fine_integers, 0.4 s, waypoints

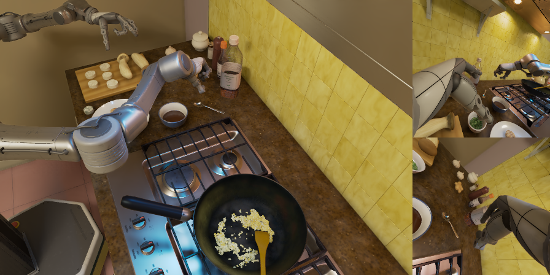R 820 -292 1092, 40 -19 -90, 67 73 15, 11, tips 16 31 122, 18 70 124, 7 47 80, -11 44 72. L 673 49 1162, -9 -84 -53, -89 31 -34, 104, tips 9 10 133, 26 -112 135, 6 -113 135, -11 -43 71. Camera 285 -993 1814, 40 52 -76, 79 -61 1
81970,-29199,109238,10165,24800,-280,1130,1647,3092,12196,1802,6984,12369,670,4699,8032,-1077,4383,7157,67330,4913,116247,11754,-20202,10392,10370,875,1005,13303,2585,-11243,13486,646,-11251,13532,-1073,-4323,7147

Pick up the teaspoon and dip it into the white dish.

87478,-28467,107269,13237,25794,-713,1174,1631,3099,12198,1787,6987,12370,661,4714,8085,-1076,4399,7169,67334,4971,116244,11735,-20209,10410,10370,877,986,13311,2592,-11248,13484,646,-11251,13532,-1071,-4323,7136
